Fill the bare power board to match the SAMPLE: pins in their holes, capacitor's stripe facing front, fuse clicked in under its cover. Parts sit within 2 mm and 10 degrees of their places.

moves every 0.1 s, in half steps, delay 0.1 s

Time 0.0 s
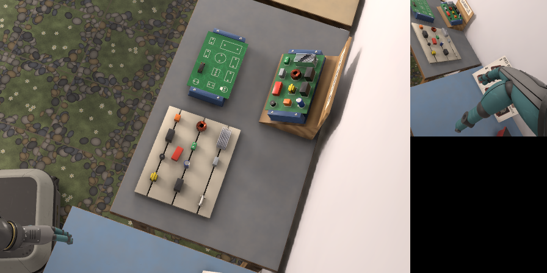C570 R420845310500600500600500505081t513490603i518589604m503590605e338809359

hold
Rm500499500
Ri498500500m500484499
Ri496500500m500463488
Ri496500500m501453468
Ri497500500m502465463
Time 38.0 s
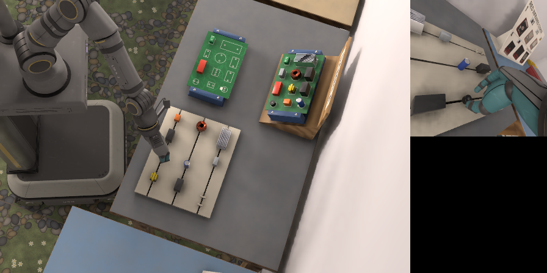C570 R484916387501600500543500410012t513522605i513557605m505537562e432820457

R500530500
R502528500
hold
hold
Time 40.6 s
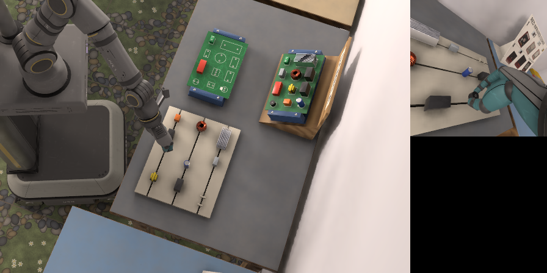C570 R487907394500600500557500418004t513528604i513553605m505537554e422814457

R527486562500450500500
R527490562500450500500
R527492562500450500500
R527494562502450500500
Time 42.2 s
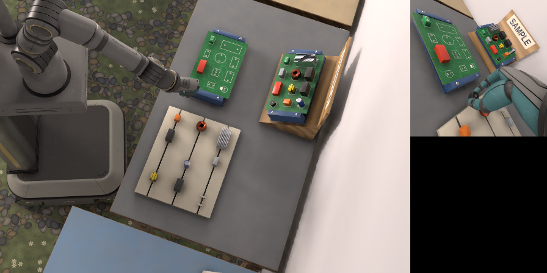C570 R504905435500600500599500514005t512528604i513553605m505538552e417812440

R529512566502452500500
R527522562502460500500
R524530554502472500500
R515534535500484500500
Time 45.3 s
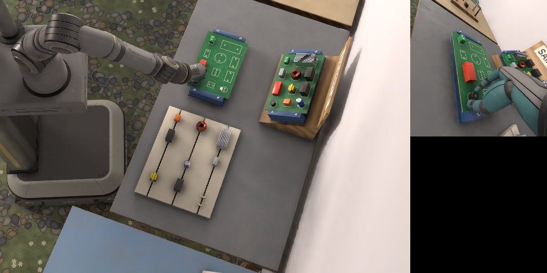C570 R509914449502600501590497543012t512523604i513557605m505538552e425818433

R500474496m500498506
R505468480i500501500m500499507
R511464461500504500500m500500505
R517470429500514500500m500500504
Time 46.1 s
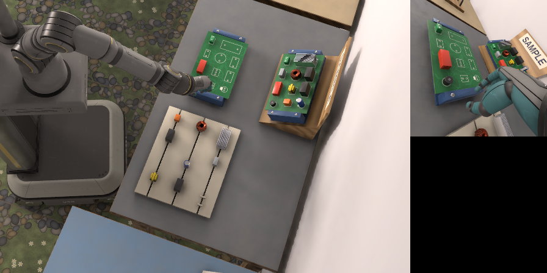C570 R514907431502600501596498527014t513520604i513558605m506536562e424817433

R529500378498548500500
R529500378498550500500
R529500380500550500500
R529502380500548502500
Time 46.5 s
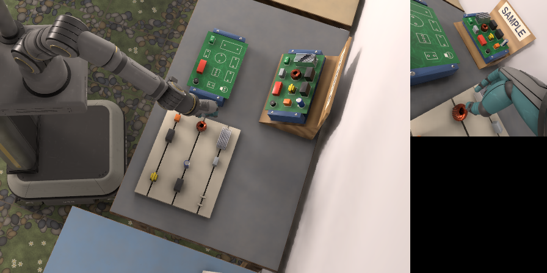C570 R518907411501600501600499501015t513520604i513558605m506536562e429820431

R529506380500548502500
R529512384498546502500
R526518390498542500500
R521528409498532500500
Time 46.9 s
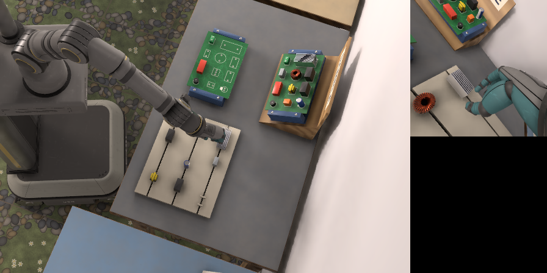C570 R523909393500600501597500476015t513520604i513558605m506536562e436827430

R517534429498520500500
R511536457498510500500
R506530476
R503520492
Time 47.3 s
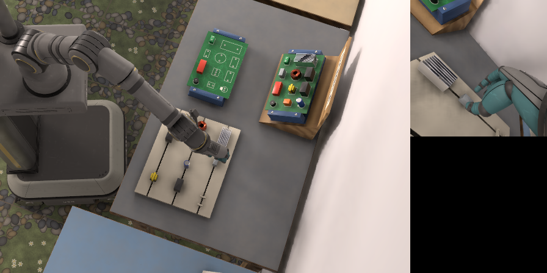C570 R525914383500600500594500467015t513520604i513558605m505536562e440833427

R500510498
hold
hold
hold
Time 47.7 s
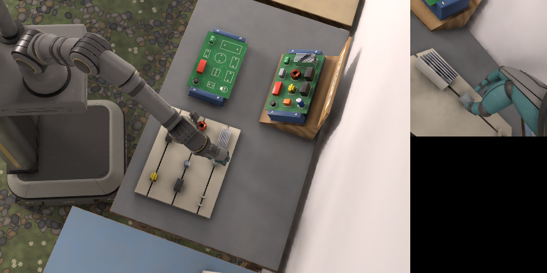C570 R525915383500600500594500467015t513520604i513558605m505536562e440833427

hold
hold
hold
R500500502
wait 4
R500510500t500501500i500499500
R500522500t500506499i500495499m500500499
R500530500t500501500i500499500m500501500
R500528500t500504499i500496499m500500499
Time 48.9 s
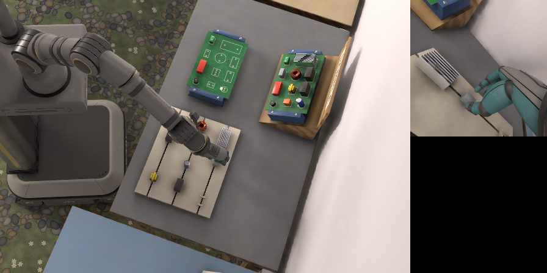C570 R525917383500600500594500467011t513523604i513556605m506536562e441834426

R500518500t500499500i500501500m500500501
Rt500504500i500496500m500500499
Rt500507499i501493499m500500497
Rt500498501i500502501m500500501
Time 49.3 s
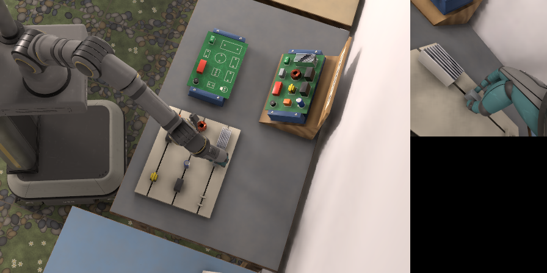C570 R525920383500600500594500467008t513525604i513554605m506536561e441835426

hold
Ri499506501m500500502
Rt500504500i500496500
hold
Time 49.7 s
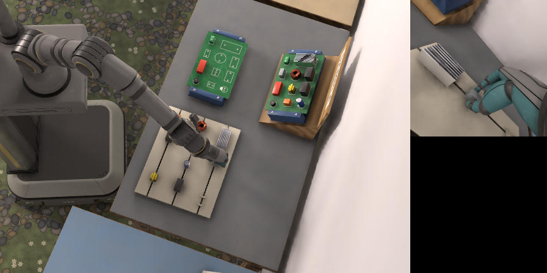C570 R525920383500600500594500467011t513523605i513557605m506536562e441835426

Rt500506500i501494500
Rt500504500i501495500
Rt500504500i501495500
Rt500503499i500496499
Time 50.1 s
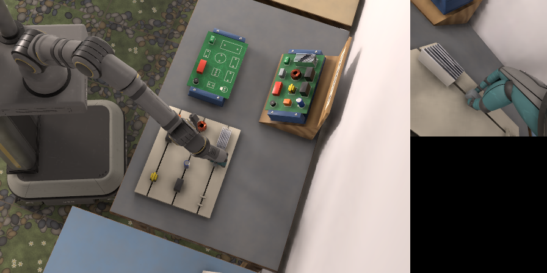C570 R525920383500600500594500467003t513528605i514551606m506536562e441835426

Rt500507497i500493497m500500498
Rt501509496i501491496m500500497
R500494500t501509497
R500484500t501510497i502491497m500500497
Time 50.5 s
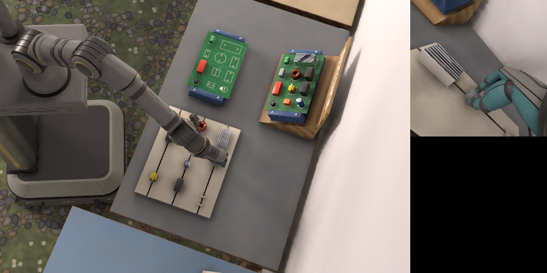C570 R525920383500600500594500467002t513529604i513549605m506536560e441835426

R500466502e497486518
R499446508m500500497
R498430528
R497424560
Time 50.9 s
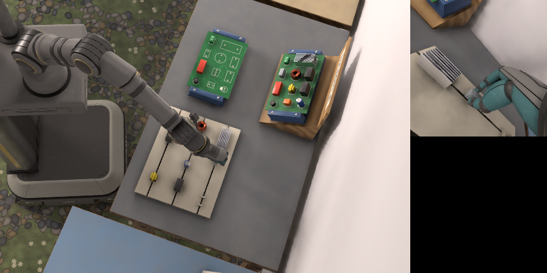C570 R525915384500600500594500467002t513529604i514550605m506537557e440832429

R495434594i501490497m500500497
R493452620
R490470634
R489484640
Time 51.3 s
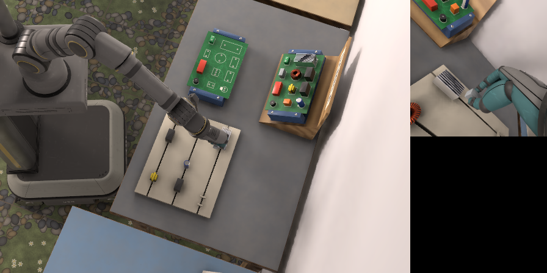C570 R524905398501600500594499467002t513529604i514550605m506537554e436824440

R489494640m500501499
R491498642
R491500642
R491498642
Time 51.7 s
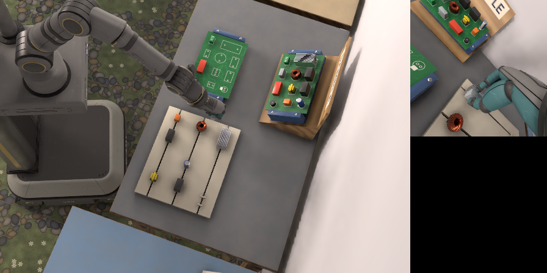C570 R522904421501600500594499467002t513529604i514550605m506538553e432820453

R491500642
R491500642
R491500642
R491500642
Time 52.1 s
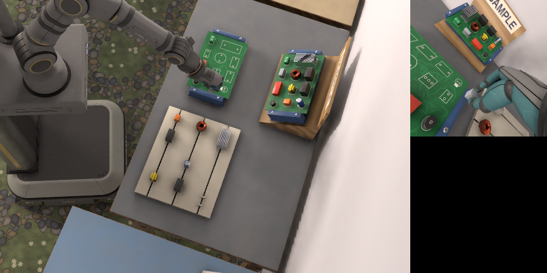C570 R521904443500600500594499467002t513529604i514550605m506538553e428819466

R490502636
R490506628
R492516608
R496526584
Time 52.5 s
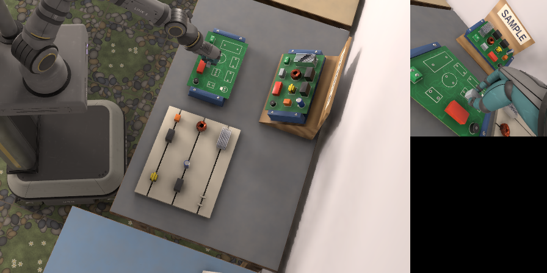C570 R519904465500600500594500467002t513529604i514550605m506538553e424822478

R498534556
R498534530
R499526512
hold
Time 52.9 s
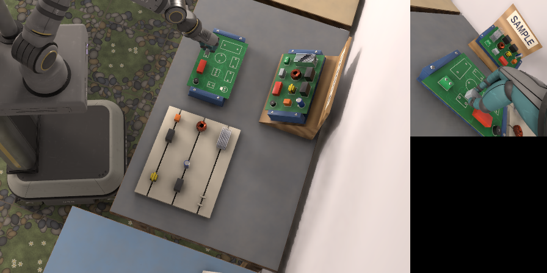C570 R519909474500600500594500467002t513529604i514550605m506538553e424825483

R500506500
hold
Rt502509498
R500500498
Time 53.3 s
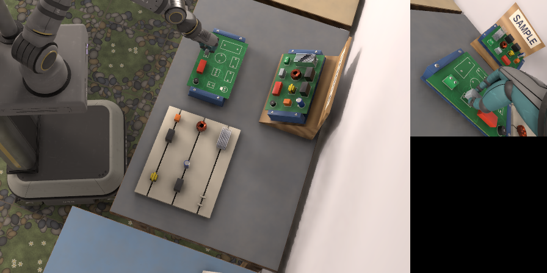C570 R519911474500600500594500467002t513529604i514550605m506538553e424826483

hold
hold
hold
R500500496
